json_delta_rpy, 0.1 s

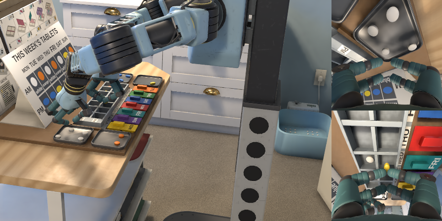R 383 72 827, -1 27 -96, -100 -5 0, 1, tips 19 -8 109, 19 9 109, -19 7 109, -19 -8 108. L 456 206 823, 31 -23 -92, 59 81 0, 13, tips 19 14 109, 19 -15 110, -19 -15 109, -19 14 109. Base. Camera -84 1421 1492, 17 -88 -43, -98 -21 3

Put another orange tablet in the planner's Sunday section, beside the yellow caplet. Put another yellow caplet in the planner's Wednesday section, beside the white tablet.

{"right": {"grip": 0.00}, "left": {"position": {"x": -0.1, "y": -1.0, "z": 0.2}}}
